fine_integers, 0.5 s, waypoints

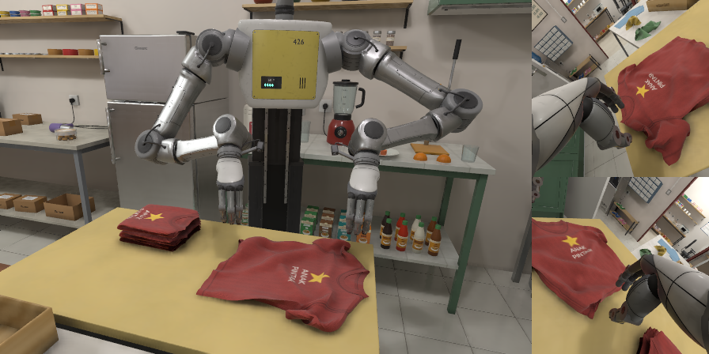R 459 -159 107, 1 0 -100, 100 -1 1, 46, tips 13 19 134, 25 81 136, 7 82 136, -11 82 131. L 522 140 108, -1 0 -100, -94 33 1, 52, tips 13 -17 134, 25 -85 135, 6 -85 135, -11 -85 132. Base. Camera 1266 -140 472, -95 7 -31, 7 100 2
45949,-15924,10705,22248,22120,147,4589,1344,1948,13436,2474,8146,13569,686,8167,13553,-1130,8204,13090,52211,14034,10830,18109,-25634,-79,5175,1307,-1697,13391,2453,-8491,13512,638,-8493,13537,-1124,-8492,13163,0,0,0

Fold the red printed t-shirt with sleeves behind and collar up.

44338,-16661,10287,22176,22265,-28,4578,1314,1977,13460,2473,8188,13579,684,8110,13538,-1127,8206,13087,52575,14130,10792,18123,-25641,-87,5215,1311,-1674,13368,2429,-8527,13505,635,-8503,13536,-1121,-8497,13159,-5,2,3
